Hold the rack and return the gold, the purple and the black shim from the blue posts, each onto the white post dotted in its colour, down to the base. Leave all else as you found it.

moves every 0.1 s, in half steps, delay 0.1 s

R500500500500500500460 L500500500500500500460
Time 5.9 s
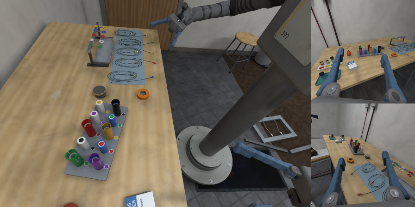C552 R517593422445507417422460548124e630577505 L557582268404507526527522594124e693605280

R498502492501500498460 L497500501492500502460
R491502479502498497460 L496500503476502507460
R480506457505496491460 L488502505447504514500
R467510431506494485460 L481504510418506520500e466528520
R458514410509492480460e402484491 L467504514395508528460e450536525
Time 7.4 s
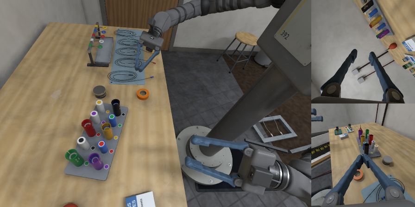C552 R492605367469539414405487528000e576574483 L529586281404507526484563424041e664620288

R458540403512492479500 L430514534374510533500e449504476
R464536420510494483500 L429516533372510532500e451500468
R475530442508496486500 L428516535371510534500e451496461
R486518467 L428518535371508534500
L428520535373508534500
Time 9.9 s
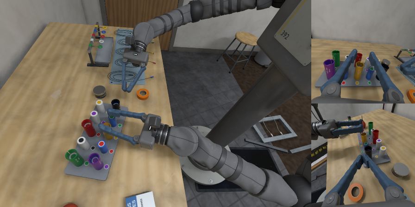C552 R483615347481550415402500522000e559574458 L472606310404509525525497597041e611605260

R492578461 L488512498492492473500e463472484
R493586467 L486516501489490466500e453466485
R494582478 L487520499488490464500
R496562491 L489520499489490466500
R499544497 L491520500492492470500
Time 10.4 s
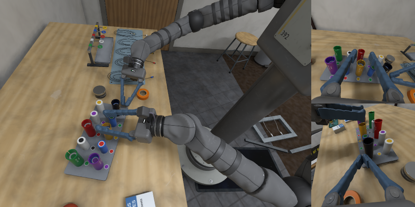C552 R482631341481550415402500522000e559581447 L469609310406531517518498598041e603599258

R500522500 L493528501495494476500
L496538500497494485500
L497554501499496490500
L498560499
L498556499
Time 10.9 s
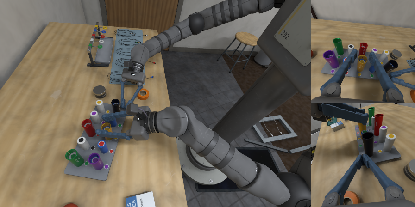C552 R482634341481549415402500522000e560583444 L468616310411544512513500599041e597597260

L500546500
L500528500
hold
hold
L499500502500500500478
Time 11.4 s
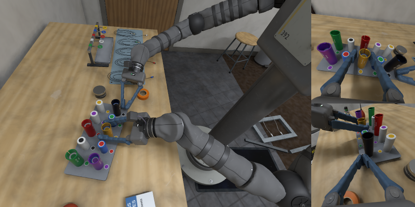C552 R482634341481549415402500522000e560583444 L468625309411544512513500599041e599599261

hold
hold
L500500500
hold
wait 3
L500490500
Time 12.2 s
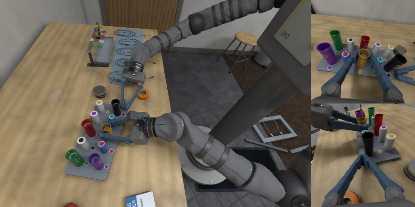C552 R482634341481549415402500522000e560583444 L468625310411544512513500599028e599599262

L500478500
L500458500e495490493
L498442499e491486488
L498432499e487482486
L498430499e484480487
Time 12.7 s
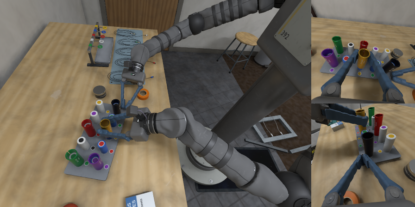C552 R482634341481549415402500522000e560583444 L468617310411544512513500599028e598597260

L498442499e488482489
L500460500e490488492
L500480500e496494495
L500492500e498498499
hold
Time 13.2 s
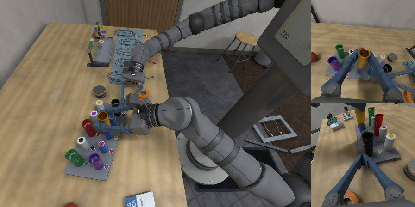C552 R482634341481549415402500522000e560583444 L468607310411544512513500599028e595594258

hold
hold
L492498514
L484498532
L469494563
L461494586
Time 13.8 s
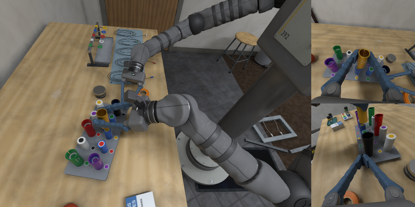C552 R482634341481549415402500522000e560583444 L466606313411544512513500599028e593594260

L453490604e442504591
L451494608e443500599
L456500595e454498587
L466508573e467496567
L481522542e487502541
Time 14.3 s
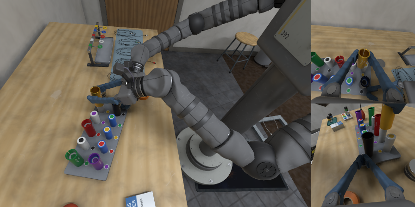C552 R482634341481549415402500522000e560583444 L456605335411545512513500599028e582594279

L492530518
L498532503
L500528500
L500516500
hold
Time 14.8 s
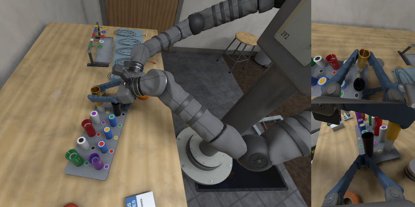C552 R482634341481549415402500522000e560583444 L454611339411544512513500599028e580595285

hold
hold
L500512500499500497500
L498524499
L498540499
L500552500
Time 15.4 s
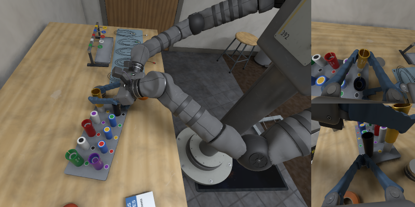C552 R482634341481549415402500522000e560583444 L454614339412545512513500599028e581595285

L500554500
L500550500
L500536500
L500526500498500499510
L500514500
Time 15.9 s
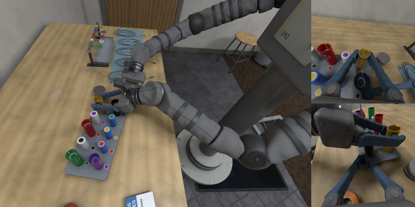C552 R482634341481549415402500522000e560583444 L454625339412545512513500599028e582597286

L500508500
hold
hold
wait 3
L498484499
L498466499
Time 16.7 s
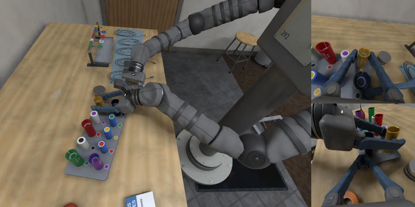C552 R482634341481549415402500522000e560583444 L454626339412546511513501599038e582597287

L498436499
L499416497e487484486
L503408479e490482474
L508422452499500497503e497480457
L515454417500500496500e511482431
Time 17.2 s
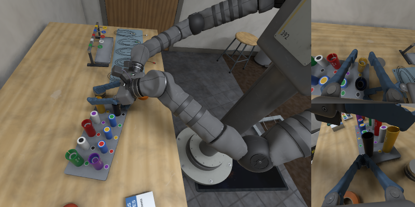C552 R482634341481549415402500522000e560583444 L455610337412546511513501599038e580594284

L518486391501502494500e525484413
L522508375499502493500e537484406
L523512369499500493500e539480405
L523512369499500493500e542474409
L522514370499500493500e542470413
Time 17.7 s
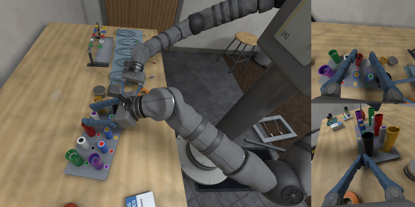C552 R482634341481549415402500522000e560583444 L459607311414550511513500599041e586591265

L522516375499500493500e540468419
L521514384499500493500e537468429
L517510409
L510506437500500496500
L505504466
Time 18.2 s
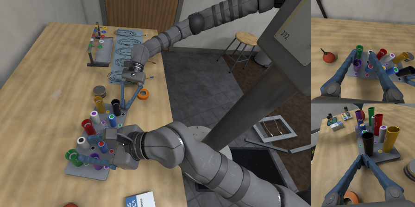C552 R482634341481549415402500522000e560583444 L463610287416554511513500599041e595584248

hold
hold
hold
L499512502
L499526502499500497500
L500544500
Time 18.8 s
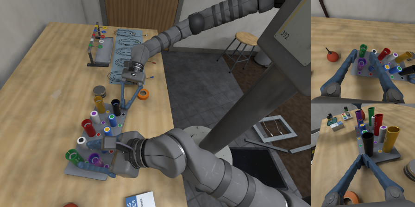C552 R482634341481549415402500522000e560583444 L464611283417555511513500599041e596583246

L500552500498500495500
L502552501
L501540503
L500524500
L500512500501500498500
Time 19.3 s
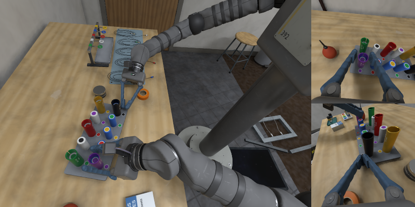C552 R482634341481549415402500522000e560583444 L464621283419557511513500599041e596585248

hold
L500502500500500500478
L498500499
L498500499500500500500
hold
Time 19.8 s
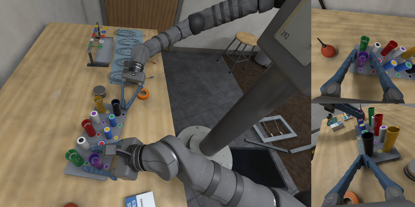C552 R482634341481549415402500522000e560583444 L464622283419557511513500599037e596585248

hold
hold
L500500500
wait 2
L500488500
L500472500
L498446499e495486493
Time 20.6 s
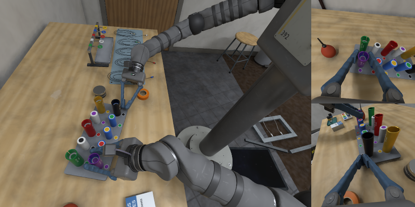C552 R482634341481549415402500522000e560583444 L464622283419557511513500599028e596585248

L498426499
L498410499
L500410500
L500428500
L500450500
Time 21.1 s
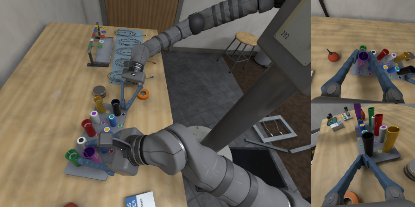C552 R482634341481549415402500522000e560583444 L464606283419557511513500599028e594580245

L499474502
hold
hold
hold
L495500513
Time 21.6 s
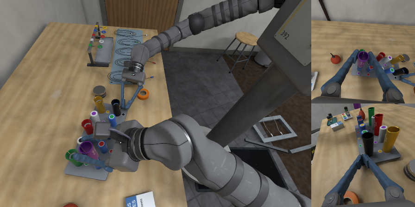C552 R482634341481549415402500522000e560583444 L464599283419557511513500599028e593577244

L491500529
L483500559
L477500581e458518554
L472500603e449522570
L469498613e444518579
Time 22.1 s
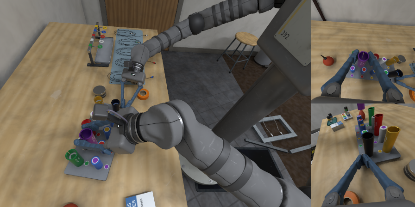C552 R482634341481549415402500522000e560583444 L462599292419557511514500599028e588578249

L466498618e444512583
L467500617e448508585
L472504603e456506579
L476508585e467506567
L485524556
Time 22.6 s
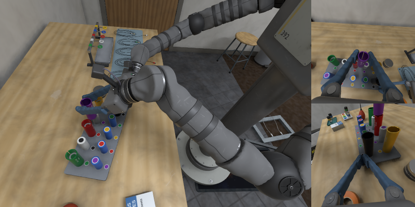C552 R482634341481549415402500522000e560583444 L454599319419558511513500599028e576581267

L491538532
L497542514
L499538506
L499530502
L500524500
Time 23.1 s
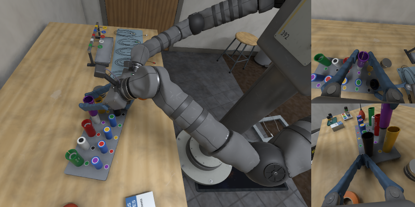C552 R482634341481549415402500522000e560583444 L453607326419557511513500599028e575584274

L500514500
L500506500
hold
hold
L498510499
L498522499
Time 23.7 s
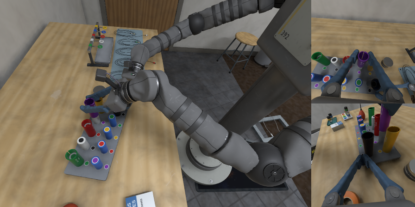C552 R482634341481549415402500522000e560583444 L453609325419557511513500599028e576585274

L500540500
L500552500
L500556500
L500550500
L500538500
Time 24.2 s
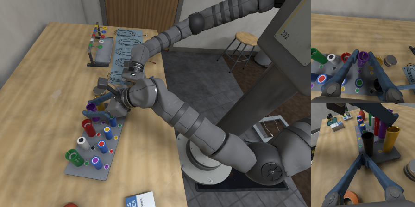C552 R482634341481549415402500522000e560583444 L453618325419557511513500599028e577587275

L500526500500500500510
L500516500500500500508
L500508500
hold
hold
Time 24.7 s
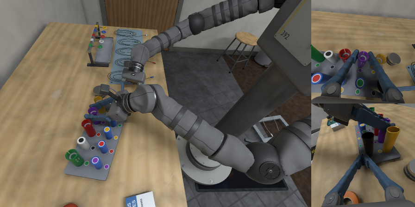C552 R482634341481549415402500522000e560583444 L453622325419557511513500599029e578588276

hold
hold
hold
L498486499
L498468499
L500440500
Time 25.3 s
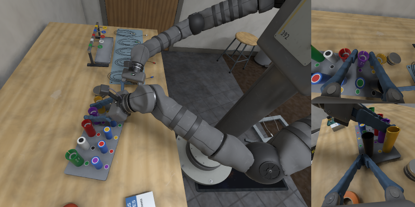C552 R482634341481549415402500522000e560583444 L453622325419557511513500599036e578588276

L505422503e491486491
L525426516500500509500
L552448534501500519505
L575482546503500527500
L582504550504500530500
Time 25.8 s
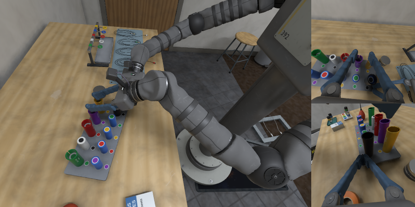C552 R482634341481549415402500522000e560583444 L459608329415551511513500599036e579588273

L569514541504500525500
L550514530504500518500
L525508516
L511504509
hold
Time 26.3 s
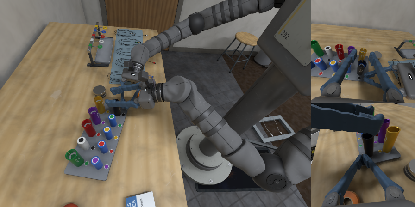C552 R482634341481549415402500522000e560583444 L471610336408538512513500599041e591600273

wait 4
L498502499
hold
L498502499
hold
hold
L500514500499500502500
L499530502
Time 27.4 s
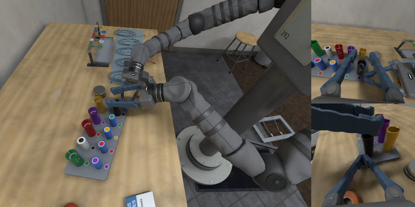C552 R482634341481549415402500522000e560583444 L471610336408538512513500599041e592600273

L499548502
L499556502
L500554500
L500546500
L500528500
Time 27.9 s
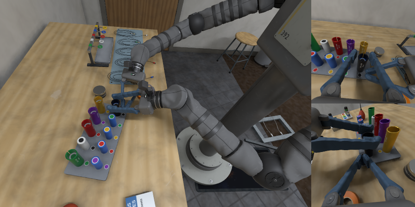C552 R482634341481549415402500522000e560583444 L471620336408537512513500599041e594602274

hold
hold
L500502500500500500478
hold
hold
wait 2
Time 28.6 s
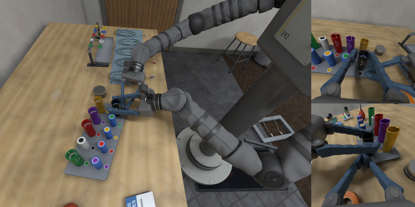C552 R482634341481549415402500522000e560583444 L471623336408537512513500599041e595603275

hold
hold
hold
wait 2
L503488499e502502501
L503472499e498498499
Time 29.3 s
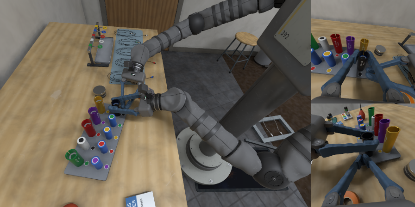C552 R482634341481549415402500522000e560583444 L470623337408537512513500599025e595603275

L503444499e490490492
L503422499e484484489
L503410499e479480488
L501408498e477478492
L501426498
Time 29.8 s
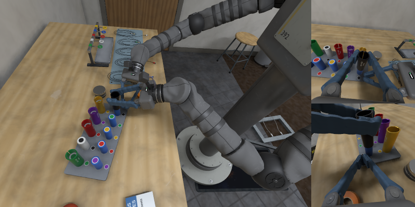C552 R482634341481549415402500522000e560583444 L471609337408537512513500599024e592601274

L498448499
L498472499
hold
hold
L499498502
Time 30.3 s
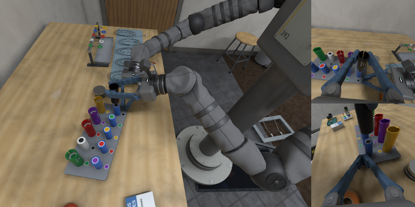C552 R482634341481549415402500522000e560583444 L471600336408537512513500599024e589598273

hold
L498500499
L492500489
L483500472
L469500448499500497500
L456500427
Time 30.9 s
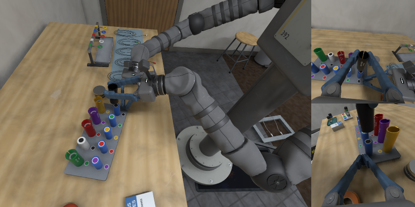C552 R482634341481549415402500522000e560583444 L470600335408537512513500599024e589597272

L445500410500500496500
L439500400500500496500
L436500393498500495500e483450456
L438500394
L444504407499500497500
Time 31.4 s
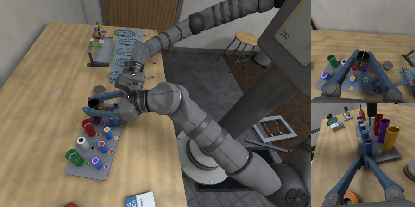C552 R482634341481549415402500522000e560583444 L457600315409540512513501599024e585588262

L455510425499500497500
L469524448
L483536470
L493542487
L497538496
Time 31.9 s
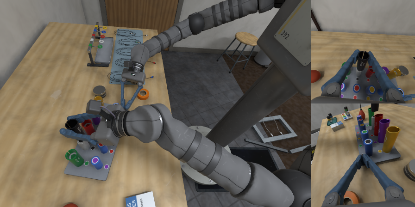C552 R482634341481549415402500522000e560583444 L448603299410542512513501599024e583581258

L500532500
L499524502
L500514500
hold
hold
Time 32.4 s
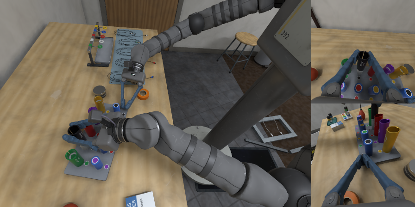C552 R482634341481549415402500522000e560583444 L448610299410542512513501599024e583583259

hold
L500510500
L500522500502500501500
L502540501
L501552498501500503500
L500554500
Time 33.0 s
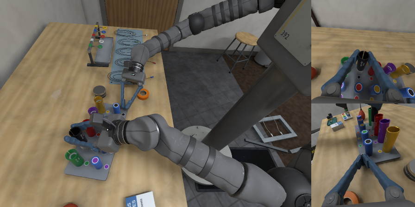C552 R482634341481549415402500522000e560583444 L448613299410541512513501599024e584585260

L500548500
L500536500
L500526500500500500510
L500514500500500500507
L500508500
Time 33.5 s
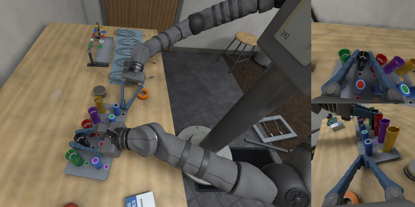C552 R482634341481549415402500522000e560583444 L448623299409540512513501599024e585588263

hold
hold
hold
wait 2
L498486499e500500500
R499506502 L498468499
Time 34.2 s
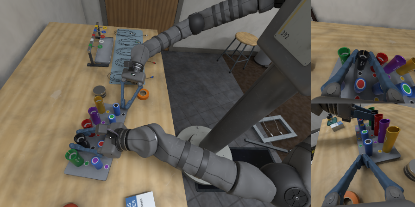C552 R482634341481549415402500522000e560583444 L448624299409540512513501599031e585588263

R500494504 L500438500
R501476510 L503414499
R505442524 L523400499
R509414537 L550402501501500498540
R513396551 L580416496501500498540e546492443
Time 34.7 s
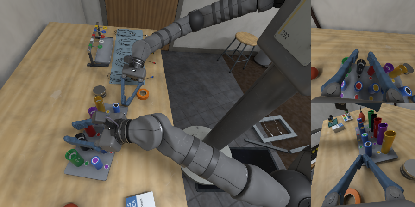C552 R482628343480550415403500523000e560581448 L450608299409540512513501599031e585584258

R520394559501498498540 L599432496500500500540
R533402564501498498540 L603446496500500500540
R543416563500498500540 L599452496500500500540
R542440551498498499540 L577464497500500500530
R532460536498498499540 L554476498
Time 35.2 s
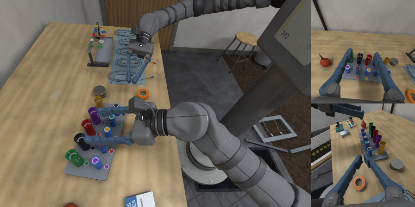C552 R489607357480550416403499523018e562570467 L471593298409540512513501599071e597583245

R517480519498498499540 L526490499
R507490508500498500534
R502498501
L500500500
hold
